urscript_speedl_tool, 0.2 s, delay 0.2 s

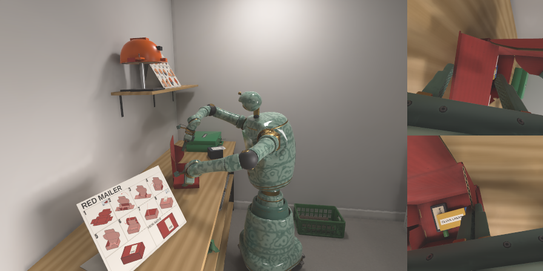R -154 476 1632, -39 92 3, -2 -4 100, 3. L -130 579 1365, -36 57 73, 2 -78 62, 72. Base. Camera 668, -1 23 97, 100 3 0

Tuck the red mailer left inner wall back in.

speedl(in_tool([-0.001, -0.001, -0.002, 0.00, 0.00, 0.00]), a=5) # right
rq_move(255) # right
speedl(in_tool([-0.012, 0.067, 0.048, 0.59, 0.06, 0.22]), a=5) # left
rq_move(124) # left
set_base([0.000, 0.000, 0.00])
